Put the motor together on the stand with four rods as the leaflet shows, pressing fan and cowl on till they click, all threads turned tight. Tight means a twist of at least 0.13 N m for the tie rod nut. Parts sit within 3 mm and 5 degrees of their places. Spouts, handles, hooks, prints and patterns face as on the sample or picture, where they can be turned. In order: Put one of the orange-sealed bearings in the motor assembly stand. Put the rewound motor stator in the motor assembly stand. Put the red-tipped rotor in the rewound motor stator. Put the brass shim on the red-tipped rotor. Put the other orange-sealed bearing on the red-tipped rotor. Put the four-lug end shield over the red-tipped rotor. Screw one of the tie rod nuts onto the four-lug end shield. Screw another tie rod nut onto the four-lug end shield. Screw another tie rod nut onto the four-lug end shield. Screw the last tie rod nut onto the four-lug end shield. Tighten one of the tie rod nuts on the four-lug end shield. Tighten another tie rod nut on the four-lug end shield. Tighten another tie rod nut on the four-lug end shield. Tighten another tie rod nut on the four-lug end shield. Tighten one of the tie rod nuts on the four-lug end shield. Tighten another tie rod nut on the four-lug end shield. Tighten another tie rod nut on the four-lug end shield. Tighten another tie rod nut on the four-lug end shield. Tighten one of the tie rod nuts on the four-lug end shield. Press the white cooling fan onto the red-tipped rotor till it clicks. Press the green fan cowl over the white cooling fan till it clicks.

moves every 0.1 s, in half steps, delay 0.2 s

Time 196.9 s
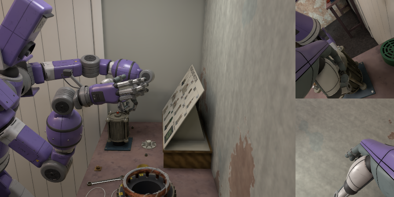C522 R485572464579483559559490420096t515488623i521606624m504606625r487607622e414655471 L470654589501600500599499514003t517466607i519441610m506455562r490457556e425594597

L501500501499390501500t500501499i499495498m500501506r500501505e457502568
L501500501497388500500i499498500m500500506r500501505
L501498501497388500500i500501500m500500506r500501505
L501498501497388500500m500501505r500501505e419490583
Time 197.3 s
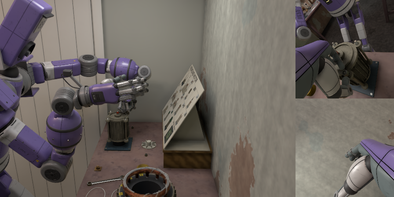C522 R485572464579483559559490420096t515488623i521606624m504606625r487607622e414655471 L471653589501600501570499571011t517471607i518435607m506456567r490459560e420595606

L501498501497390500500m500500502
L500500503497388500500m500500502
L500500503496394498500e418486553
L500498503497398497500e431472538
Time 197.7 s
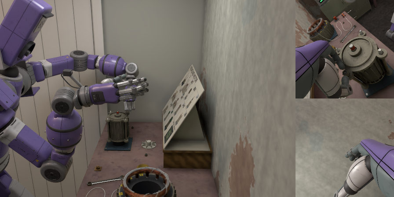C522 R485572464579482559559490420096t515488623i521606624m504606625r487607622e414655471 L471653589501600502495498600009t517470606i518436608m506456573r490460565e403592624

L499500501499408499500
L499498499497422500500e466468513
L497502500497432500500
L499500501499432499500e487492507
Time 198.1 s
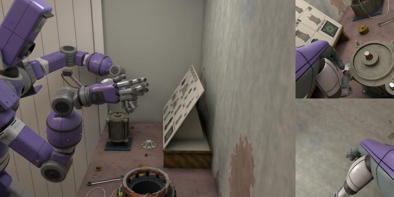C522 R485571464579482559559490420096t515488623i521606624m504606625r487607622e414655471 L471653590501600501429499570009t517470606i518436608m506456574r490460566e388588632

Re504502499 L499502501499430501500e491518505
L500498503500428500500e501526501
L501498501499420499500
L501500501499408499500
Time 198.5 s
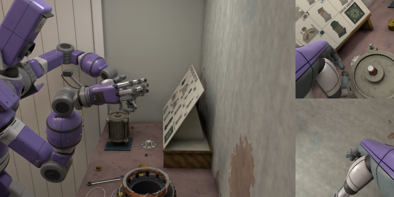C522 R485572464579483559559490420096t515488623i521606624m504606625r487607622e414655471 L471653590500600500404500528009t517470606i518436608m506456574r490460566e385586633

L501496501500398500500
L499500501500392500500
L499500499500390500500e582490447
L499502499500390500500
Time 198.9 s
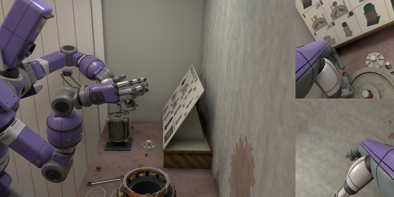C522 R485572464579482559558490419096t515488623i521606624m504606625r487607622e415655471 L471653590500600499407500462009t517470606i518436608m506456574r490460566e392588630

L496502498501390501500e578496434
L496502498500390503500
L497502497500392503500e563498432
L499504496500390503500e557480427
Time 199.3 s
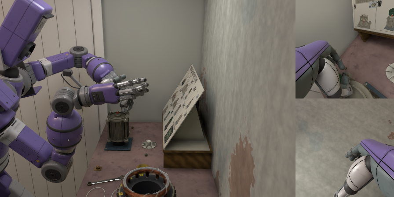C522 R485572464579483559558490419096t515488623i521606624m504606625r487607622e415655471 L470653590502600499464500407009t517470606i518436608m506456574r490460566e408587619

L499498496501398501500e546480435
L500498497500422500500e530486453
L499500499500450500500
L500498500500476500500
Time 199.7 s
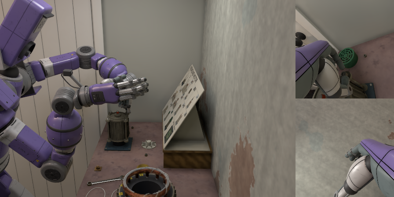C522 R485572464579482559558490419096t515488623i521606624m504606625r487607622e414655471 L470653590501600500541500409009t517470606i518436608m506456574r490460566e420585605

Le503496494
hold
hold
hold
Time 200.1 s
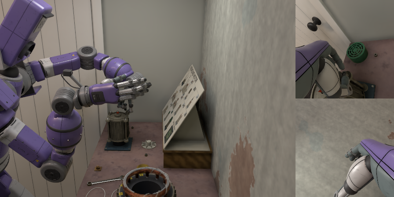C522 R485572464579483559559490420096t515488623i521606624m504606625r487607622e414655471 L470653589500600500561500421009t517470606i518436608m506456574r490460566e422584601

L501502501500512500500t500495500i500505500
L501502501500524500500
L500502500500528500500i500505500
L499504501500528500500t501503500i501505500
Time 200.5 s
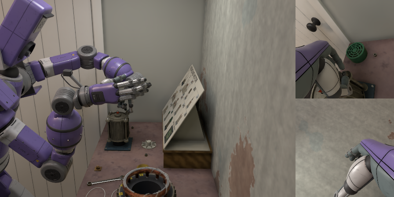C522 R485572464579482559559490420096t515488623i521606624m504606625r487607622e414655471 L470653589500600500558500419007t517469606i518437608m506456574r490460566e422583601

L499504501500528500500t500503500i500505500
L499504501500530500500t500501500i500500499
L500502500500538500500t500497499i500502498m500500499r500500499
L501500501500552500500t501493497i501504497m500500497r500500497e481482521
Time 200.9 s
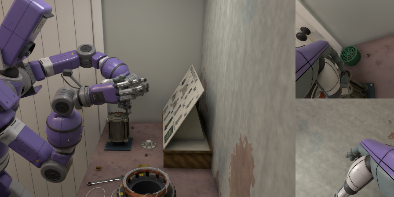C522 R485572464579482559559490420096t515488623i521606624m504606625r487607622e414655471 L470654590500600500540500408004t518469606i518443608m506456574r490460566e420582603

L503500503500576500500t501493497i501506497
L503500503500596500500m500500497r500500497
L500500503500604500500t500493497i501507497m500500497r500500497
L503500503500608500500m500500497e429512573
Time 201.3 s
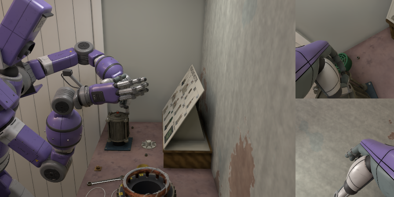C522 R485571464579482559559490420096t515488623i521606624m504606625r487607622e414655471 L470654590500600500500500400002t518467606i519443607m507456571r490459563e416579609

L503500503500606500500m500500497r500500497
L503500503499606499500m500500497
L503500503499608499500m500500497r500499497
L504500502500606500500
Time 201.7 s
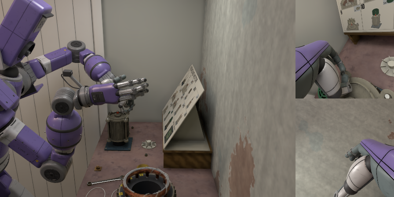C522 R485572464579483559559490420096t515488623i521606624m504606625r487607622e414655471 L470654590500600500429500430002t518467606i519443607m507456568r490459560e402581623

L503500500500592500500t500493496m500500497r500499498
L501500501500582500500
L501500501500574500500
L504500502500572500500i502508496m500499499r500499499
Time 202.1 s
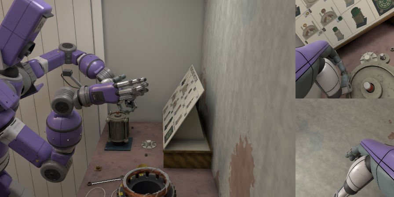C522 R485572464579482559559490420096t515488623i521606624m504606625r487607622e414655471 L471654590500600501400500499002t518466607i518443608m507456564r490458557e388585632

L504500502499570501500
L504500502499568501500
L503500500499574501500
L503500500500580500500
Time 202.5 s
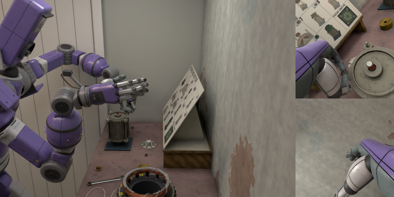C522 R485572464579482559559490420096t515488623i521606624m504606625r487607622e414655471 L471654590500600501414500551002t518466606i519443608m507455562r490457556e386587633

L503500500499588501500
L501500499499598501500
L501500499499604501500e583516446
L501500499499608501500
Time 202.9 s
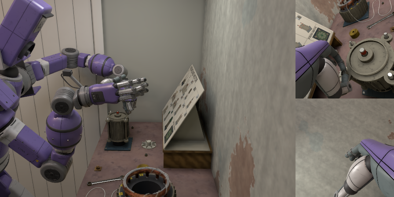C522 R485572464579482559558490419096t515488623i521606624m504606625r487607622e414655471 L471654589501600501457499590002t518466606i520443608m507455562r490457556e394592630

L501500499501610501500e591508419
L499500499501610501500
L499502499501610501500
L499502501503608503500e562500414
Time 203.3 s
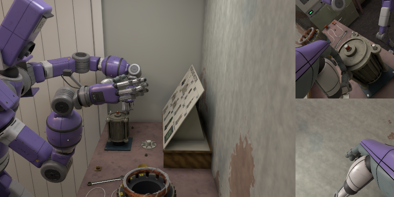C522 R485572464579482559558490419096t515488623i521606624m504606625r487607622e414655471 L471654589502600500533500594002t518466606i520443608m507455562r490457556e411595617

L499502501504610502500
L499502501504610502500
L499502501503600503500e515486466
L499502501501580501500
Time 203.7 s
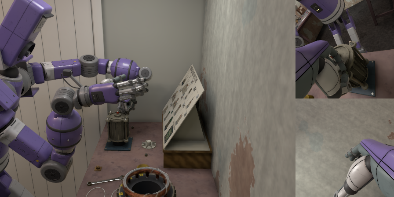C522 R485572464579482559558490419096t515488623i521606624m504606625r487607622e414655471 L470654588502600499591499542002t518466606i520443608m507455562r490457556e423595600

L499500501501552501500
L501500501501522501500
hold
L500500500501500499500
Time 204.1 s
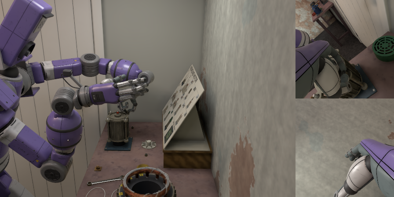C522 R485572464579482559559490420096t515488623i521606624m504606625r487607622e414655471 L470654589501600499599499484002t518466606i520443608m507455562r490457556e425592597

Lt501495498i501509495
hold
hold
Lt500497499i500505497
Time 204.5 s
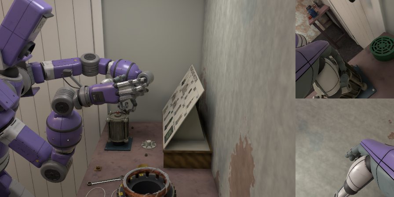C522 R485572464579482559559490420096t515488623i521606624m504606625r487607622e414655471 L470654589501600500598499481002t518466606i520443608m507455562r490457556e425592597

L503498500t500499500i500501500
L503496500t500501500i500499500
L500494500500496500500t500502500i500498500
L500496500499478501500t500503500i500498499
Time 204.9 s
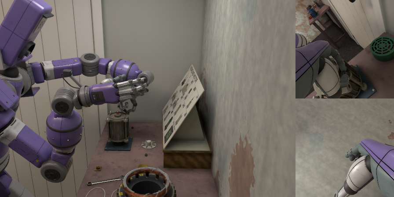C522 R485572464579482559559490420096t515488623i521606624m504606625r487607622e414655471 L470654589501600500598499481002t517466607i520442609m507455562r490457556e425592597

L501498499499454501500i500498499
L501500499500426500500t500503500i499495500m500501502r500501502e497510506
L503500500500404500500t500501500m500501506r500501505
L503502500500394500500i498497500r500501505
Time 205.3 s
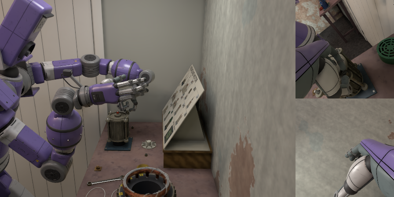C522 R485572464579483559559490420096t515488623i521606624m504606625r487607622e414655471 L470653588501600500600499505007t517469607i520439608m507455562r490457556e425593597

L501502501499394499500m500500506r500501506e461506567
L501498501499392499500m500500506r500501505
L501498501497392500500r500501504e434494585
L501498501497394500500m500500503
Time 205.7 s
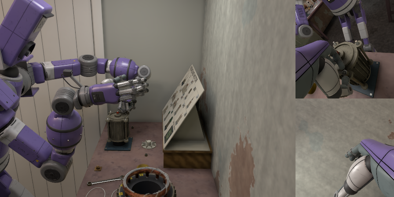C522 R485572464579483559559490420096t515488623i521606624m504606625r487607622e414655471 L471653589501600501567499574009t517470607i518436608m507456570r490459562e421595605

L503500503499394499500r500500501e414488578
L500498503499394499500r500500501
L499498501499394499500e411484560
L499498501499404496500
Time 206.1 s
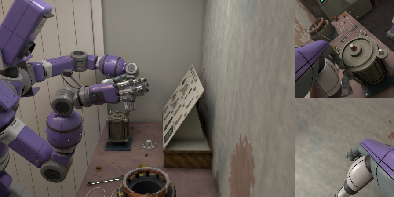C522 R485572464579483559559490420096t515488623i521606624m504606625r487607622e414655471 L472653589500600501494499600009t517470606i518436608m507456573r490460565e405593622

L499500501500412497500m500500501e438478531
L499500501499416499500
L500498500499422499500
L499500499497428500500
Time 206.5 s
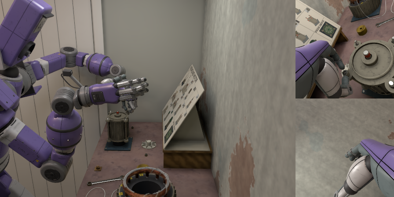C522 R485572464579482559559490420096t515488623i521606624m504606625r487607622e414655471 L471653590500600501430499572009t517470607i518436608m507456574r490460566e390590632

L499500499497426500500e487504504
Re506502500 L499502501500424500500e497520503
L500500503500420500500
L500496503499410499500
